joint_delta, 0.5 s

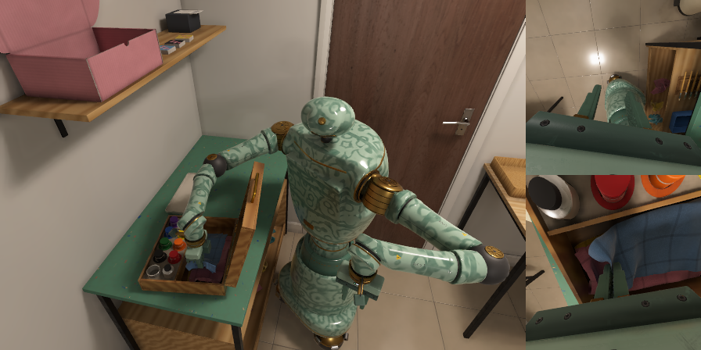R joints 94 14 -87 65 -131 105 60, 607 -83 847, 1 0 -100, -67 -75 0, 4. L joints 120 90 -99 136 137 -119 107, 344 369 947, 0 0 -100, 37 -93 0, 41. Torso joints 239. Base. Camera 819 608 1750, -47 -65 -60, -80 60 -2

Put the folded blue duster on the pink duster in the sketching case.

R491478498465499488493496 B500500500
